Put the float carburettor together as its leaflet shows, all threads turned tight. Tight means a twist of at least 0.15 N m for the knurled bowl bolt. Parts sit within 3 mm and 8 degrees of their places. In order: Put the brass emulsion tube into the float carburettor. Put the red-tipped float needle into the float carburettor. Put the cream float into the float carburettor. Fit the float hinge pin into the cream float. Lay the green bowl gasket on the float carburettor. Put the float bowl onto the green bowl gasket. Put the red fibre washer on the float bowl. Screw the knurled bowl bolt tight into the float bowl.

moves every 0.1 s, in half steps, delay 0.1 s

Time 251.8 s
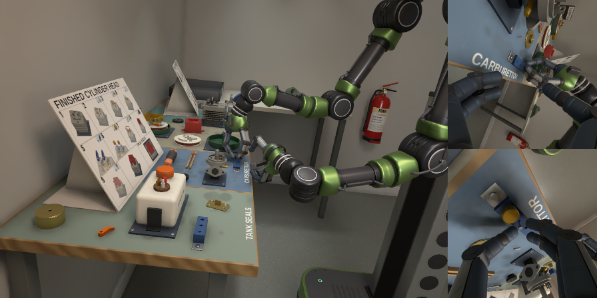C521 R520598508509589456581468452012t500485646i512514646m488513646e614551542 L531590476458541581474409533053t500536633i512466634m488466634e642561440

R502474501t500496500i500504500m500504500
R501462498502500501500t500496500i500504500m500504500
R500452496504498501500i500504500m500504500
R492450488511494504500t500496500i500504500m500504500
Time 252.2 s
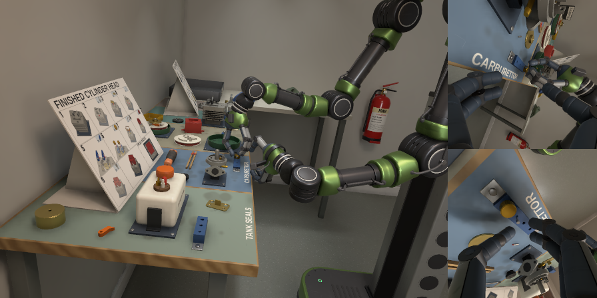C521 R520594508509589456582468452021t500480646i512518647m488518646e614551542 L531590477458541581474409533053t500536633i512466634m488466634e642561440

R484454481519488507500t500496500i500504500m500504500
R475464469529482509500t500496500i500504500m500504500
R470474461536476512500t500497500i500504500m500504500
R465482457541474511500t500496500i500504500m500505500
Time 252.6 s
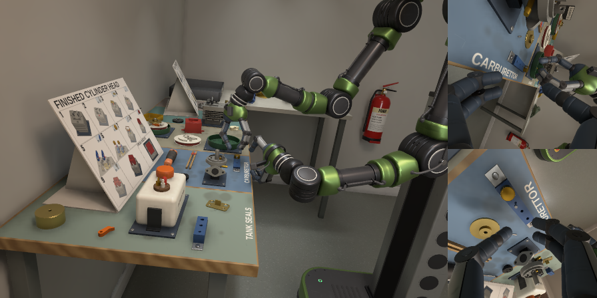C521 R518589506508593464585474453029t500476646i512522647m488522646e610549539 L531590477458541581474409533053t500536633i512466634m488466634e642561440

R463486456543472512500i500504500
R465486457541472509500t500497500m500503500
R466486459540472508500t500498500i500502500
R474488467532478506500
